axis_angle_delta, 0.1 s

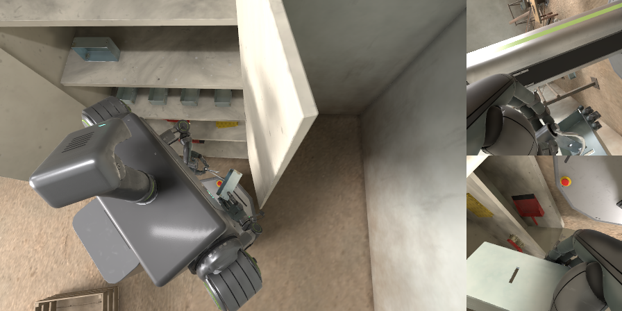R 177 4 684, 11 91 39, -11 40 -91, 85, tips 18 6 148, 25 108 150, 5 109 149, -14 110 145, -33 107 130. L 172 172 754, 29 -90 -33, 95 30 3, 19, tips 19 -38 148, 28 -75 149, 7 -75 149, -12 -51 66, -26 -50 60. Camera 182 -205 1994, 12 25 -96, 75 -65 -8

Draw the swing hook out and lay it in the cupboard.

right position: 0.0 0.0 0.0; rotation: 0.53 -0.85 0.00 0.2; gripper: 7.0; thumb: 0.0 3.3 -0.3; index: 0.0 -2.0 0.0; middle: 0.1 -1.1 -0.1; ring: 0.1 -0.6 0.0; little: 0.0 0.0 0.1
left position: 0.2 -0.1 0.7; rotation: -0.43 -0.18 0.88 1.1; gripper: 0.4; thumb: 0.3 -3.1 -1.2; index: -0.2 1.8 -0.6; middle: -0.1 1.5 -0.7; ring: 0.0 0.0 0.0; little: 0.0 0.0 0.0
